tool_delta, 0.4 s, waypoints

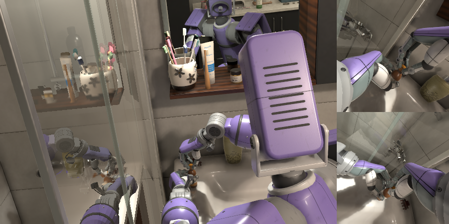R -14 837 1283, -1 99 14, -93 -6 35, 8, tips 15 37 124, 21 57 124, 4 63 125, -12 55 122. L -18 884 1290, 60 33 73, 76 6 -65, 25, tips 15 -25 124, 21 -65 125, 4 -65 125, -12 -61 122. Camera 938, -5 42 90, 99 12 0

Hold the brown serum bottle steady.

R500499504500500500492t500516494i500498499m501486494r500500500 L500500500500500500485t501463484i499523491m500512495r500505498
